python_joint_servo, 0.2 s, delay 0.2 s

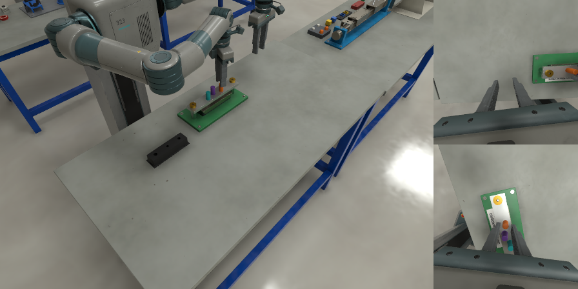R joints 93 -1 -88 104 -87 91 43, 442 140 124, 1 0 -100, 89 -46 0, 30. L joints 102 71 -90 125 -81 97 -126, 462 381 168, 0 0 -100, -2 -100 0, 40. Torso joints 654. Base. Camera 1040 -630 843, -41 51 -75, 78 63 0
right.servo_j([1.626, -0.025, -1.528, 1.823, -1.519, 1.593, 0.753])
right.gripper.move(0.030)
left.servo_j([1.776, 1.231, -1.571, 2.183, -1.409, 1.694, -2.199])
left.gripper.move(0.040)
torso.move(0.654)
base.move(0.000, 0.000, 0.000)

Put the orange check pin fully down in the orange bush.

right.servo_j([1.724, 0.063, -1.424, 1.882, -1.385, 1.670, 0.741])
